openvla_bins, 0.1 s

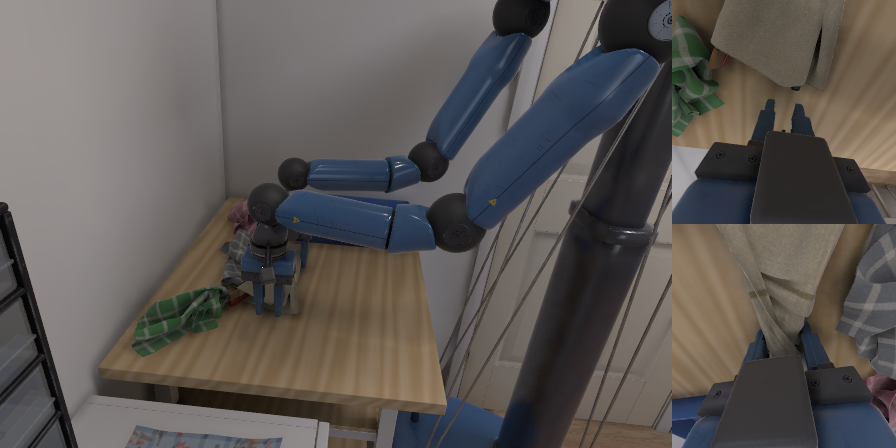R -108 89 1089, -7 90 44, -99 -10 5, 47. L -132 164 875, -6 89 45, 99 9 -4, 27. Base. Camera 583, 6 -90 -44

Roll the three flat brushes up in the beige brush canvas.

128 125 127 128 128 128 131 128 129 129 128 128 128 73 128 128 128
